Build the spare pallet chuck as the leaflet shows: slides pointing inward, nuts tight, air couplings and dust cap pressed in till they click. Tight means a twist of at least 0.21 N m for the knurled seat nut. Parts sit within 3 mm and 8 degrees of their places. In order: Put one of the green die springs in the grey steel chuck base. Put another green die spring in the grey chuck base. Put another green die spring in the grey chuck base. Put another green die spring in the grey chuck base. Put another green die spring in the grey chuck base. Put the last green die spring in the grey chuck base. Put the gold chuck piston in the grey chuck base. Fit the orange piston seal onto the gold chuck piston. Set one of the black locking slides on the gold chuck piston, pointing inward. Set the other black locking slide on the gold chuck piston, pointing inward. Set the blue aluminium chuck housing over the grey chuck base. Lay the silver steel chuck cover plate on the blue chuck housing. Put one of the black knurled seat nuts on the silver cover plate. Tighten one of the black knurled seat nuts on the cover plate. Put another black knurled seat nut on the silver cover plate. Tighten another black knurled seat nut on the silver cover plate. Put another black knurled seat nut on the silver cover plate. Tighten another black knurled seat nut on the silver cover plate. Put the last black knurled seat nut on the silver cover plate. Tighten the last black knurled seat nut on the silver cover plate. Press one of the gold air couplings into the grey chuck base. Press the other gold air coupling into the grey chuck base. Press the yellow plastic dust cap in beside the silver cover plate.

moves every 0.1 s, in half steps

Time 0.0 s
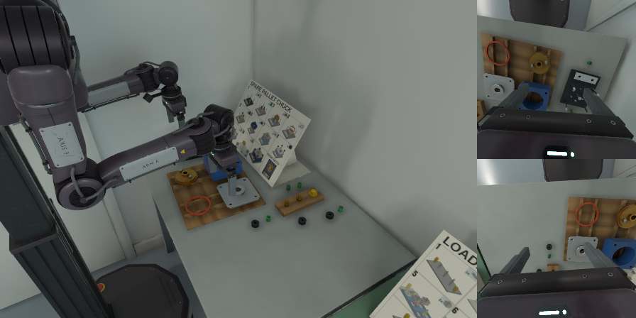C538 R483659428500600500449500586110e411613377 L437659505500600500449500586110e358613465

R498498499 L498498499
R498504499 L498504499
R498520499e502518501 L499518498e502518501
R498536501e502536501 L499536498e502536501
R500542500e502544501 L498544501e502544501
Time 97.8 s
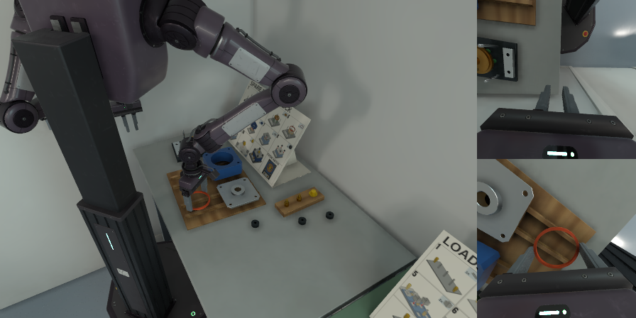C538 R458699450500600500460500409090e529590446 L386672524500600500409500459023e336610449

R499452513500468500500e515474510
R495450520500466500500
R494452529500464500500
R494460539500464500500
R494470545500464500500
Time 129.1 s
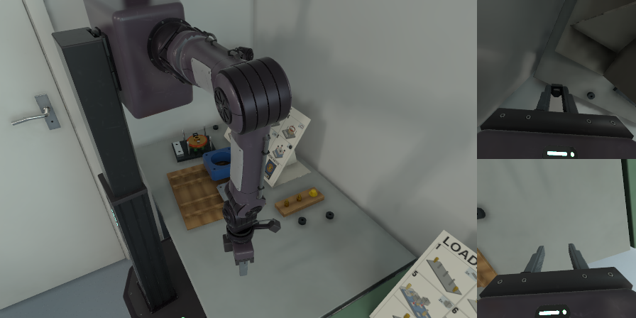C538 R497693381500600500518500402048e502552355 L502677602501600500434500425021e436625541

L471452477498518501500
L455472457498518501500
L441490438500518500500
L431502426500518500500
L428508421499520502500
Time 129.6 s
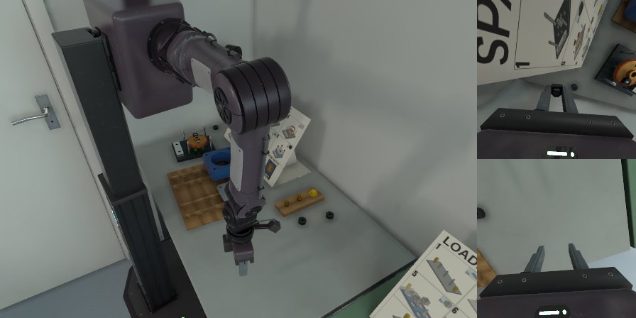C538 R497693380500600500518500402048e502552355 L490672588501600500423501436021e421632532

L427512419499520502500
L428514421498518501500
L428516421498516501500
L429518418500516500500
L429520418500516500500
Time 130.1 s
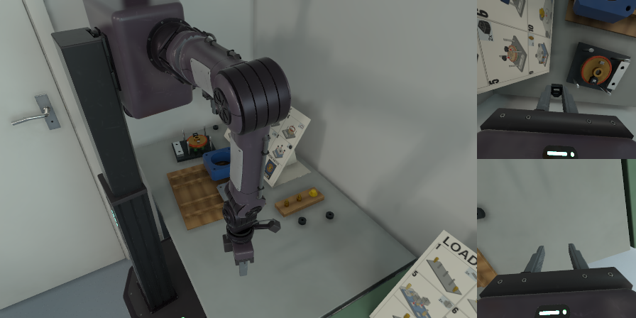C538 R497693380500600500518500402048e502552355 L469676563500600500412500452021e397635515

L432522420498516501500e418482436
L432524421498516501500e421474439
L435524425500516500500e417466449
L444526435500514500500
L456526448500510500500
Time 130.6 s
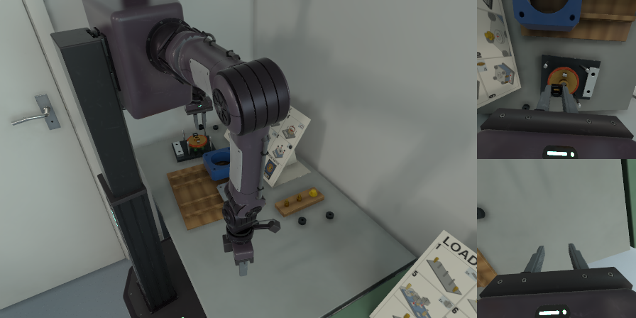C538 R497693380500600500518500402048e502552355 L452683542500600500406500465021e375628500

L472522466
L484518486
L493510496
L498504499498500501500
hold
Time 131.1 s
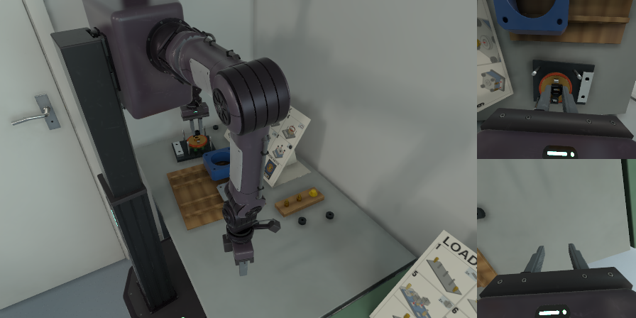C538 R497693381500600500518500402048e502552355 L450686539500600499406500466021e370625497

hold
hold
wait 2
L498508501
L498518501
L498530501
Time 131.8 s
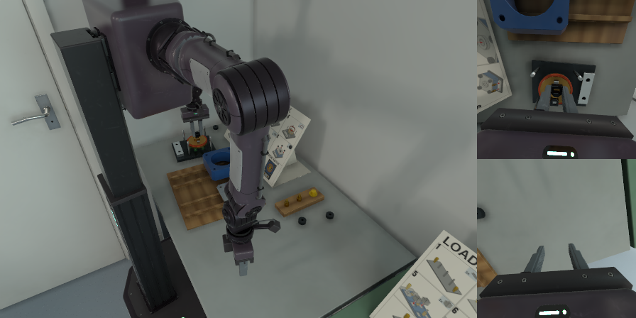C538 R497693380500600500518500402048e502552355 L449689539500600499406499466021e371625497

L498538501
L498536501
L498528501
L498520501
L498514501
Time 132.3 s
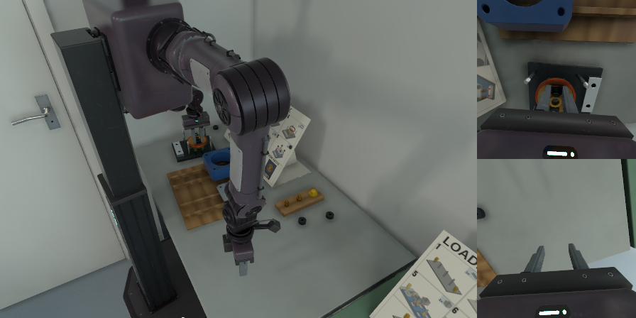C538 R497693380500600500518500402048e502552355 L450697539500600499406500466021e373625495

L498508501
hold
hold
L498500501500500500510
L498500501500500500509
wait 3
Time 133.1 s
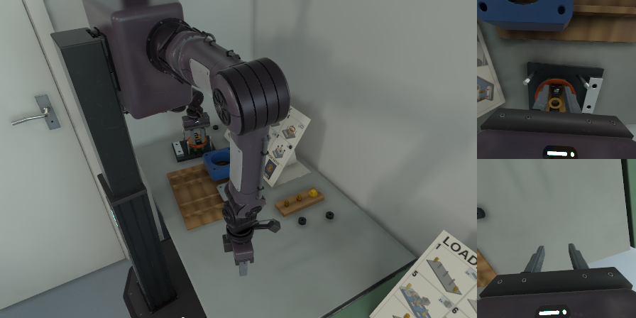C538 R497693380500600500518500402048e502552355 L450698539500600499406500466030e373626495

hold
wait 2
L498484501
L498468501
L498460501
L499454498500504500500
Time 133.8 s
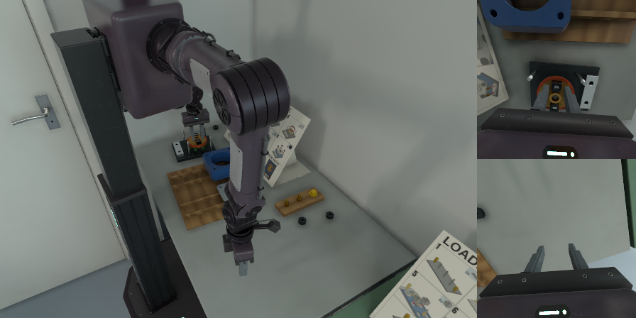C538 R497693380500600500518500402048e502552355 L450694539500600499406500466030e372625496

L509454487499514498500
L520460474499524498520
L536470452500530500500
L552478433500536500500
L559488423500536500500
